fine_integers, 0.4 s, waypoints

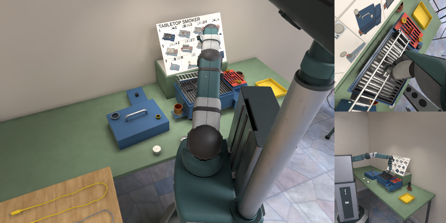R 38 -648 226, 59 30 -75, -76 -13 -64, 0, tips 36 60 115, 19 53 124, 5 41 112. Base. Camera 132 456 960, 7 -72 -69, -100 -7 -3
3751,-64771,22592,-19369,15213,-3935,0,3552,6045,11473,1911,5257,12370,524,4131,11208,0,0,0

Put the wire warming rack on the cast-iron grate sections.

3552,-64784,20992,-19265,15058,-3747,0,2463,6217,11517,1991,4983,12231,528,4125,11210,-24,-1,-4
